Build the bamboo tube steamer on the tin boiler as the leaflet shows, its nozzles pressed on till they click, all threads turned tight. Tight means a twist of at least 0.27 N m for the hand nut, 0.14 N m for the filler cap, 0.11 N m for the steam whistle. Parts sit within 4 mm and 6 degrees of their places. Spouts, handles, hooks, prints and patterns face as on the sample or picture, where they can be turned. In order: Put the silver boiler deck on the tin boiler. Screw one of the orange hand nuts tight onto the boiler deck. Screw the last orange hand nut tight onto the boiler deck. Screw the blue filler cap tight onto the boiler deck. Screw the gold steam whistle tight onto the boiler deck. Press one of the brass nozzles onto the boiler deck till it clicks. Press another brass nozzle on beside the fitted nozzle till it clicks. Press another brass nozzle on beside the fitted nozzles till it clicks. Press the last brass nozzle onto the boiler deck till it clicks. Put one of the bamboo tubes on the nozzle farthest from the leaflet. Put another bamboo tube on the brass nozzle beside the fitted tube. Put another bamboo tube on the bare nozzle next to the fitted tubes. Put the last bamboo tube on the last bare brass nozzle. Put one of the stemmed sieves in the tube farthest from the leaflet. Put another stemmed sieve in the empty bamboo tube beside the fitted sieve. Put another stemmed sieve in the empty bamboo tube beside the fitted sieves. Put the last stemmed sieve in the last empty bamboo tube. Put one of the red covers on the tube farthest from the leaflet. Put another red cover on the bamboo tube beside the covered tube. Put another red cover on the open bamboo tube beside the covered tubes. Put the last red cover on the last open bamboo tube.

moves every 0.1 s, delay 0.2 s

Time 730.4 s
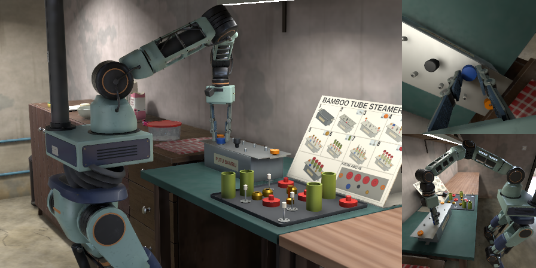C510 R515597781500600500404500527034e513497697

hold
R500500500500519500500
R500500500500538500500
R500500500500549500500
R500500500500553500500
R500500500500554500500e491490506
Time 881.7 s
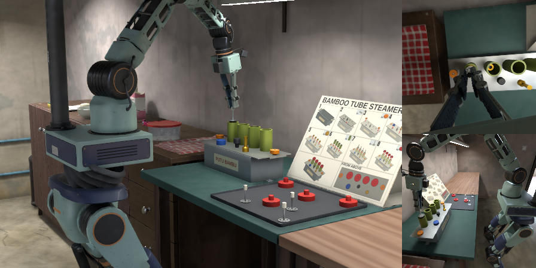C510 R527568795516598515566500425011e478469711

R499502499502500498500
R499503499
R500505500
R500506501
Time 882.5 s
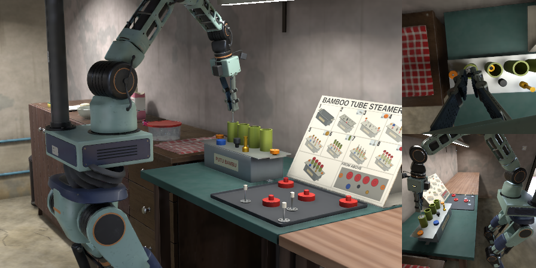C510 R527571795518597517567500425011e478468711

R500505501
R500505500
R500505500
R500505500
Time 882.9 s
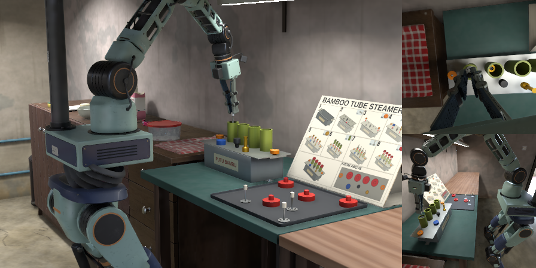C510 R527573795518597516566500425011e478469711

R500505500
R499505500
R499505500
R500506500
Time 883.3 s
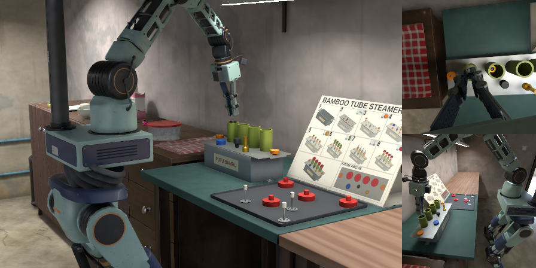C510 R527576795518597517566500425011e478469712

R500506500
R500506500
R500505500
R500505500
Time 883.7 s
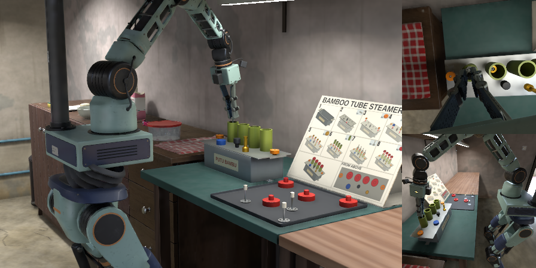C510 R527578795518597517566500425011e479470713

R500505500
hold
hold
hold
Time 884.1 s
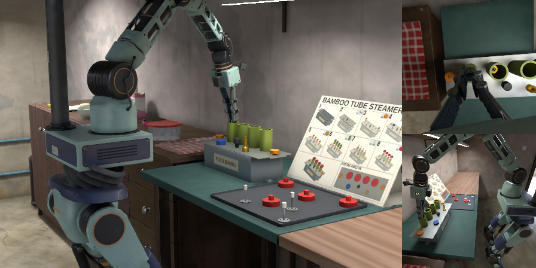C510 R527580795518597516566500425011e479471713

R500500500501500500506
hold
hold
hold
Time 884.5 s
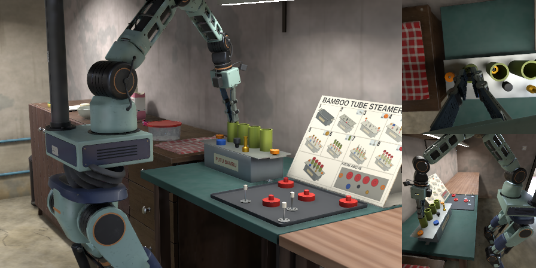C510 R527581795518597517567501425015e479471713

hold
hold
R500489497
R500479492
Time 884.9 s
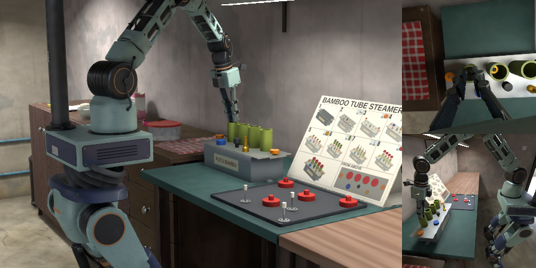C510 R527581795518597517567501425017e479471713

R501478480
R501486468499500500506
R501496457
R501505450
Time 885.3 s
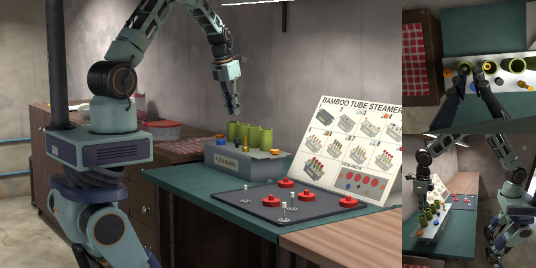C510 R527573789518597517566501425017e477466708

R502510448
R502512447
R501512447
R501512447499501501500
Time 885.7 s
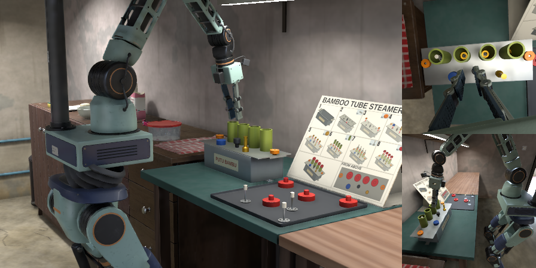C510 R528575767518597517567501425023e474458696

R501512447
R501512448499500501500
R501512448
R502512448
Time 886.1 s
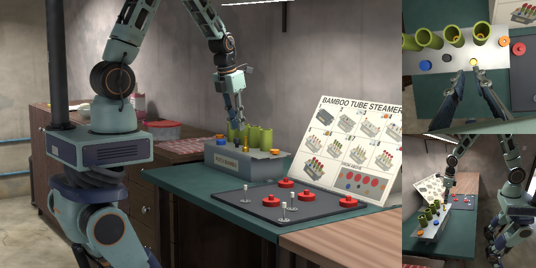C510 R529581744518597517566501425023e471454685

R502513447
R501512447e501498476
R501512447499500501500
R502512448
